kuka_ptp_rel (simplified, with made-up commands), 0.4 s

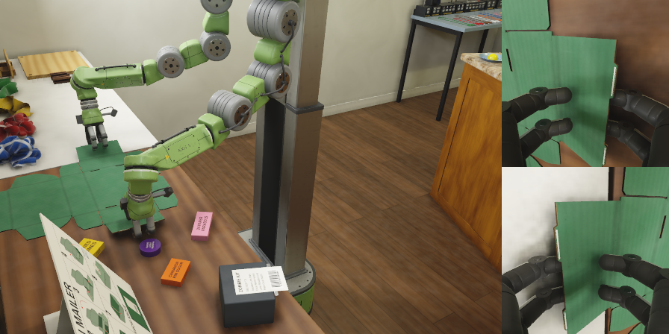R joints 16 0 58 29 60 -114 -70, 526 -229 10, 0 39 -92, -1 92 39, 26, tips 19 -21 130, 18 21 130, -18 21 130, -18 -21 131. L joints 20 2 58 25 60 -114 -73, 525 257 10, 0 -40 -92, 0 92 -40, 26, tips 18 21 131, 18 -21 130, -18 -21 130, -18 21 130. Torso joints 738. Base. Camera 755 1310 800, -42 -76 -50, -88 47 3

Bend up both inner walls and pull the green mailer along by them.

R: PTP_REL {A1 3.35, A2 2.24, A3 0.69, A4 -4.52, A5 10.98, A6 -4.45, A7 -0.59}
L: PTP_REL {A1 3.07, A2 3.25, A3 0.03, A4 -5.20, A5 10.55, A6 -4.82, A7 -0.16}
